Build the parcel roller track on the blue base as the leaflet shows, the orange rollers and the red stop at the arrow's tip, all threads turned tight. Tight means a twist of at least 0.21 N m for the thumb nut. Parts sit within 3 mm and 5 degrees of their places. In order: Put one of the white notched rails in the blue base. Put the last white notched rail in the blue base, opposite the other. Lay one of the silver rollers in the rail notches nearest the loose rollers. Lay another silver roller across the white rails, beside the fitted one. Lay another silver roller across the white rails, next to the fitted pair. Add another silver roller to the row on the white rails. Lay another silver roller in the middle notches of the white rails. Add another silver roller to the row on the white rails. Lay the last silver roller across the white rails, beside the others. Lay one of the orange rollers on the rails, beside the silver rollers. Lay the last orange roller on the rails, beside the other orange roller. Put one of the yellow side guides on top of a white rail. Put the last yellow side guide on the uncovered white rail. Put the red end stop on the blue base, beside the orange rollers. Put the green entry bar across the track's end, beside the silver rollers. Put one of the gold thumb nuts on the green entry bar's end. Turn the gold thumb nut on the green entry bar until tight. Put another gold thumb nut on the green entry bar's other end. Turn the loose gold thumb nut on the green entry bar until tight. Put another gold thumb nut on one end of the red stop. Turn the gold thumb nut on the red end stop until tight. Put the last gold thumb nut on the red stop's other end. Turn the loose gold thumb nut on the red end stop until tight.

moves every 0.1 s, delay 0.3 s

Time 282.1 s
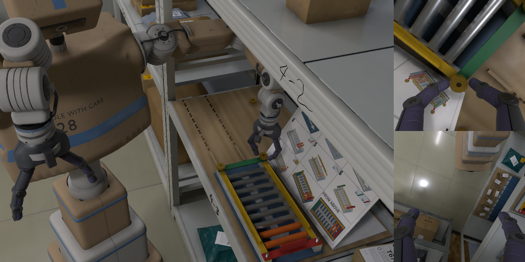C540 R439648378500600500577500563126t500426646i500574647e386583394 L560744512499600500403499526031t500524646i500476647e537650554

hold
hold
L499499500500503500500t500496500i500504500
L499499500500508500500t500493498i500509498
L498499501500528500500t500497500i500504500
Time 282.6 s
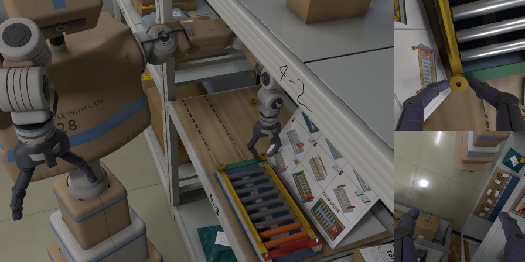C540 R439648378500600500577500563126t500426646i500574647e386583394 L560744512500600500402500483031t500524646i500476647e537651554

L498498501500548500500t500494498i500508497
L498498500500559500500t500491497i500514495
L499498500500561500500
L498498500500562500500
L498498500500562500500
